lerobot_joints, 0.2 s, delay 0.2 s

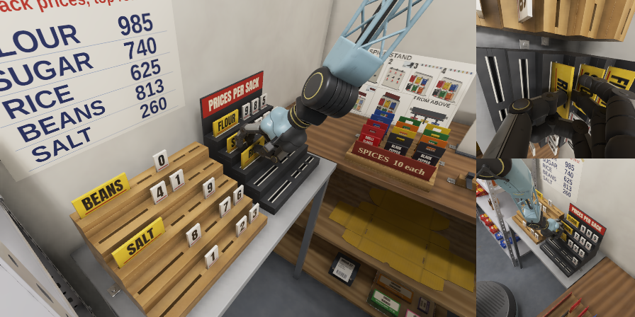R joints 65 53 31 123 14 -25 -51, 619 -380 938, 56 -21 -80, 78 -20 59, 0, tips 0 8 164, 30 51 178, 0 29 179, -30 -25 119. Torso joints 659. Camera 456 196 1364, 29 -74 -61, -93 -37 1
{"j1.pos": 64.9, "j2.pos": 52.6, "j3.pos": 30.7, "j4.pos": 123.0, "j5.pos": 14.0, "j6.pos": -25.0, "j7.pos": -51.2, "grip.pos": 0, "thumb_x.pos": 0.0, "thumb_y.pos": 8.1, "thumb_z.pos": 164.4, "index_x.pos": 30.3, "index_y.pos": 50.7, "index_z.pos": 178.0, "middle_x.pos": 0.0, "middle_y.pos": 29.4, "middle_z.pos": 179.4, "ring_x.pos": -30.3, "ring_y.pos": -25.3, "ring_z.pos": 119.2, "t1.pos": 658.6}

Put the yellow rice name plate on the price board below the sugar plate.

{"j1.pos": 66.4, "j2.pos": 53.9, "j3.pos": 31.6, "j4.pos": 122.1, "j5.pos": 12.9, "j6.pos": -23.2, "j7.pos": -50.7, "grip.pos": 0, "thumb_x.pos": 0.0, "thumb_y.pos": 8.2, "thumb_z.pos": 164.6, "index_x.pos": 30.3, "index_y.pos": 50.9, "index_z.pos": 177.8, "middle_x.pos": 0.0, "middle_y.pos": 26.6, "middle_z.pos": 179.2, "ring_x.pos": -30.3, "ring_y.pos": -25.2, "ring_z.pos": 119.1, "t1.pos": 658.6}
